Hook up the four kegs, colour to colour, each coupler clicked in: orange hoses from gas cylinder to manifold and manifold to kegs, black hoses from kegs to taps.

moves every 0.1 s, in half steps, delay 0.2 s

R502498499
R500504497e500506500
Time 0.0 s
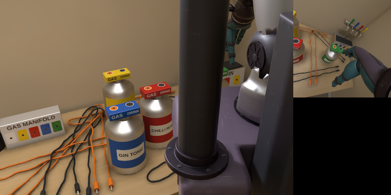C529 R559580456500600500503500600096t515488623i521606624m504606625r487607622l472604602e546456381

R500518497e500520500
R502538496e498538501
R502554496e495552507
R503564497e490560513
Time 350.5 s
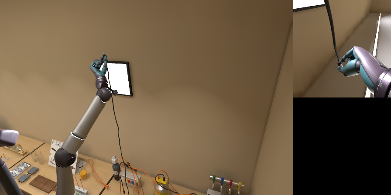C527 R433559508537422551419501559002t515536624i517559626m507545563r490544555l478542550e388654416

hold
hold
hold
hold
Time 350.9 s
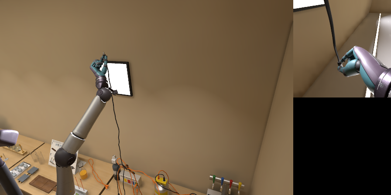C527 R433559508537422551419501559002t515536624i517559626m507545563r490544555l478542550e388654416

hold
hold
hold
hold
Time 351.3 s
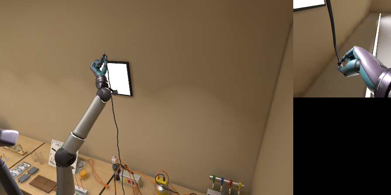C527 R433559508537422551419501559002t515536624i517559626m507545563r490544555l478542550e388654416

hold
hold
hold
hold
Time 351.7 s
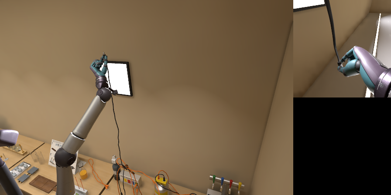C527 R433559508537422551419501559002t515536624i517559626m507545563r490544555l478542550e388654416

hold
hold
hold
hold
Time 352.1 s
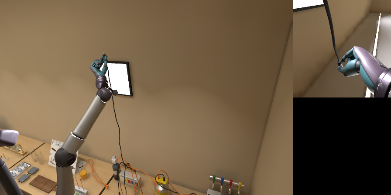C527 R433559508537422551419501559002t515536624i517559626m507545563r490544555l478542550e388654416

hold
hold
hold
hold
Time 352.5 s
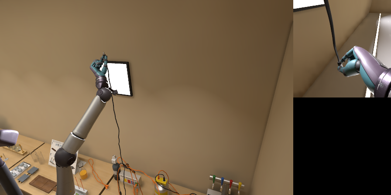C527 R433559508537422551419501559002t515536624i517559626m507545563r490544555l478542550e388654416

hold
hold
hold
hold
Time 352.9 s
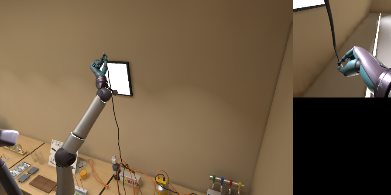C527 R433559508537422551419501559002t515536624i517559626m507545563r490544555l478542550e388654416

hold
hold
hold
hold
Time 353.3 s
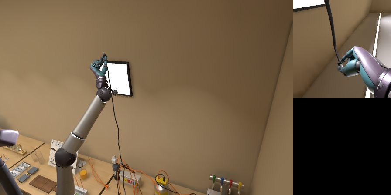C527 R433559508537422551419501559002t515536624i517559626m507545563r490544555l478542550e388654416

hold
hold
hold
hold
